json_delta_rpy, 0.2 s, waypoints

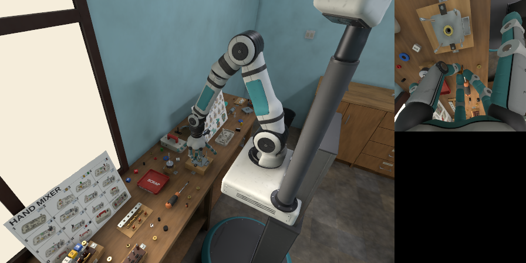R 413 -6 147, 0 1 -100, -43 90 1, 10, tips 0 -12 147, 104 -34 137, 8 11 147, -8 11 147, -104 -34 137. Base. Camera -23 723 958, 41 -69 -60, -85 -52 2

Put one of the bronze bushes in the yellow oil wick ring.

{"arm": {"position": {"x": 14.1, "y": -61.6, "z": 0.0}, "rotation": {"roll": -0.8, "pitch": -0.2, "yaw": -2.9}, "grip": 0.00, "thumb": {"thumb_x": 0.0, "thumb_y": 2.6, "thumb_z": -1.0}, "index": {"index_x": -0.1, "index_y": 0.0, "index_z": 0.1}, "middle": {"middle_x": -1.9, "middle_y": -2.8, "middle_z": -1.4}, "ring": {"ring_x": 2.1, "ring_y": -1.7, "ring_z": -1.1}, "little": {"little_x": -3.5, "little_y": -1.1, "little_z": -3.1}}, "base": {"forward": 0.0, "left": 0.1, "turn_left": 0.0}}
